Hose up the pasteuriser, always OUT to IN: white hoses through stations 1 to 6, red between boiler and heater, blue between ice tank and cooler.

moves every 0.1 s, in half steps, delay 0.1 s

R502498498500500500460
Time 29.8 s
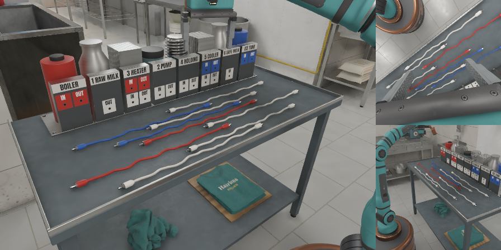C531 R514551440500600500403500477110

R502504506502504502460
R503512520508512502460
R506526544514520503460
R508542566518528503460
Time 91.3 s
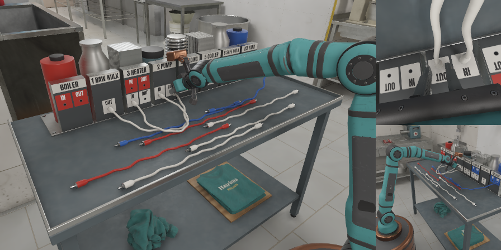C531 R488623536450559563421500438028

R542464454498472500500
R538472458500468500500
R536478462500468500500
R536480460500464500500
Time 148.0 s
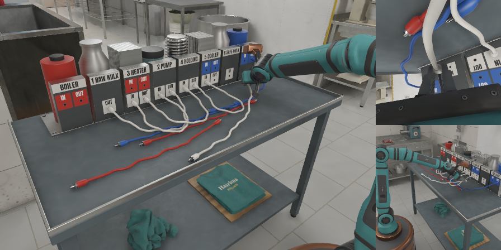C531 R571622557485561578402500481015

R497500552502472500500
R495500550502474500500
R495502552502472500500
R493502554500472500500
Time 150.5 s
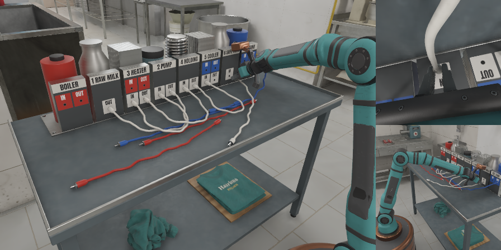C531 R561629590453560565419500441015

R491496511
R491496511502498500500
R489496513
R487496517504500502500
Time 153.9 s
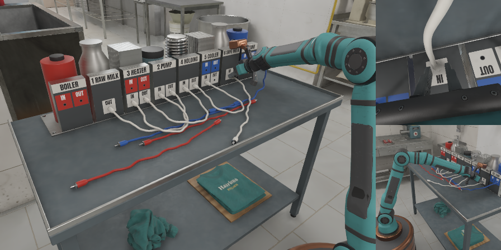C531 R560624589452559565420500440028

R502454394500476500500
R495458380500464500500
R493466370500454500500
R489474366498450500500
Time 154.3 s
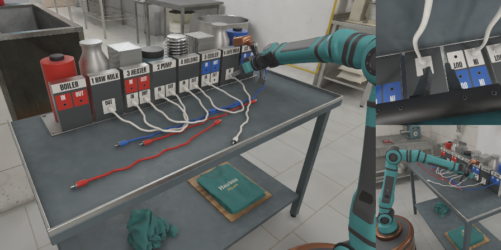C531 R559617570441559555432501427028

R488478364498448500500
R487482365498446500500
R484486363500442500500
R482490363500440500500
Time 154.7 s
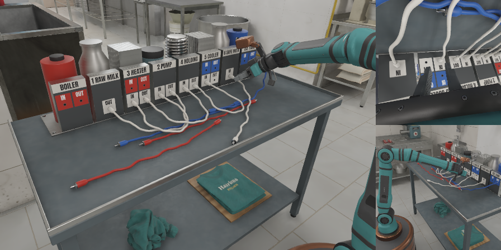C531 R557614546427559534458501409028

R482494363498440500500
R482494363498438500500
R480498363498438500500
R481500365498438500500
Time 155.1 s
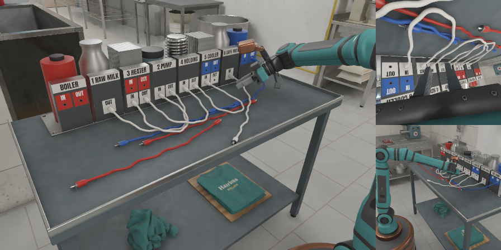C531 R554613523420560506493501400028

R479504365498438500500
R479506365498438500500
R478508363498436500500
R478510363498438500500
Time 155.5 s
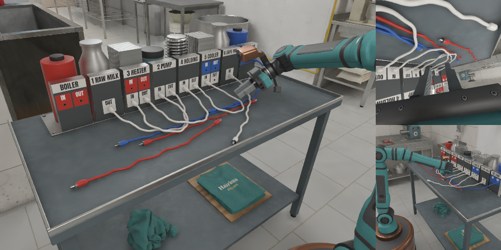C531 R550614499423560477529501404028

R477514365498438498500
R477518369498440498500
R475524377498442498500
R478526389498446500500
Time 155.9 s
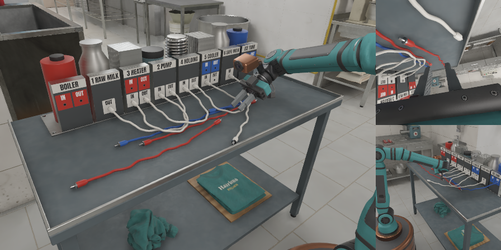C531 R546618476436560452561501421028

R481528415498456500500
R485526443498466500500
R492518470498478500500
hold
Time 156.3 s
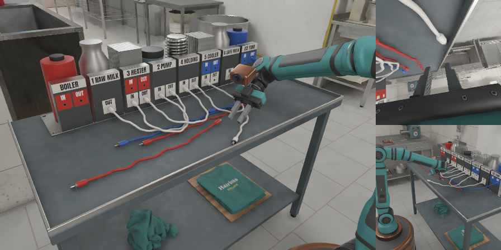C531 R542622465449560438577501436028

hold
hold
R504510494500492500500
R507522488502484498500
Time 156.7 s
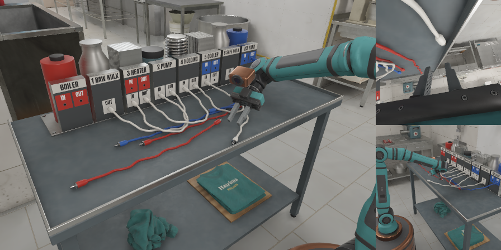C531 R543623464450559437579500438028

R509536483502474498500
R511542481502468498500
R507550484502470498500
R505556486502476498500
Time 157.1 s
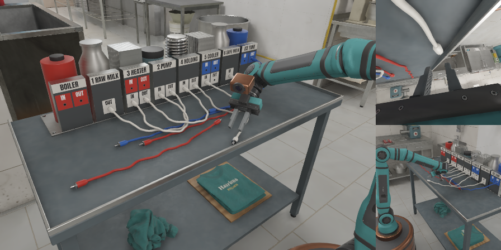C531 R544631462462561430588500452028

R503552490502486498500
R504544494500492500500
R502526498
R502512498
